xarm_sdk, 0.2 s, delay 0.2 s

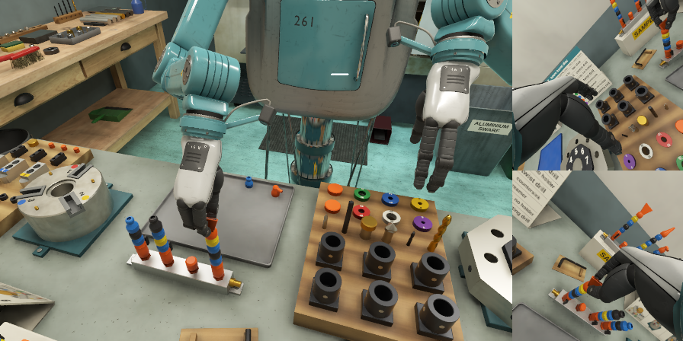R 570 -103 173, 1 0 -100, 100 0 1, 1, tips 15 35 124, 16 55 125, 7 45 63. L 416 193 248, 0 0 -100, -100 0 0, 96, tips 15 12 123, 21 -106 124, 4 -106 125. Base. Camera 844 64 533, -74 -23 -63, -28 96 -2
right.set_servo_cartesian([570.3, -103.3, 172.7, 179.3, -0.3, 90.0])
right.set_gripper_position(5)
right.move_thumb(15.0, 34.6, 123.8)
right.move_index(16.3, 55.3, 124.9)
right.move_middle(6.7, 45.1, 63.3)
left.set_servo_cartesian([416.4, 193.3, 247.6, -180.0, 0.0, -90.0])
left.set_gripper_position(850)
left.move_thumb(15.2, 12.0, 123.1)
left.move_index(21.2, -105.7, 124.2)
left.move_middle(4.1, -106.2, 125.3)
base.move(0.0, 0.0, 0.0)

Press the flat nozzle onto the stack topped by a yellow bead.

right.set_servo_cartesian([569.0, -103.2, 189.1, 179.9, 0.0, 89.9])
right.set_gripper_position(78)
right.move_thumb(15.0, 27.2, 123.9)
right.move_index(15.5, 64.2, 125.0)
right.move_middle(6.7, 44.1, 65.0)
left.set_servo_cartesian([417.2, 192.9, 248.0, -180.0, 0.0, -90.0])
base.move(0.1, 0.0, 0.0)
